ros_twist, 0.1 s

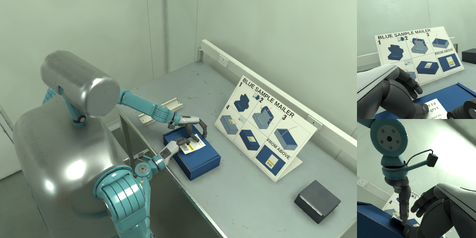R 447 0 103, 85 12 -51, 52 -14 84, 30, tips 15 22 123, 21 67 125, 4 67 125. L 545 -5 95, 15 -59 -79, -97 8 -24, 22, tips 16 -28 125, 21 -65 125, 4 -66 126. Base. Camera -33 -618 1093, 41 56 -72, 81 -59 0

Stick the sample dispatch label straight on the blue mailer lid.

right_twist: {linear: {x: -0.010, y: 0.001, z: 0.010}, angular: {x: 0.00, y: 0.00, z: 0.00}}
right_gripper: {position: 0.036}
right_thumb: {thumb_x: 0.000, thumb_y: 0.000, thumb_z: 0.000}
right_index: {index_x: 0.000, index_y: 0.000, index_z: 0.000}
right_middle: {middle_x: 0.000, middle_y: 0.000, middle_z: 0.000}
left_twist: {linear: {x: 0.000, y: 0.000, z: 0.000}, angular: {x: 0.00, y: 0.00, z: 0.00}}
left_gripper: {position: 0.025}
left_thumb: {thumb_x: 0.000, thumb_y: 0.000, thumb_z: 0.000}
left_index: {index_x: 0.000, index_y: 0.000, index_z: 0.000}
left_middle: {middle_x: 0.000, middle_y: 0.000, middle_z: 0.000}
cmd_vel: {linear: {x: 0.000, y: 0.000}, angular: {z: 0.00}}
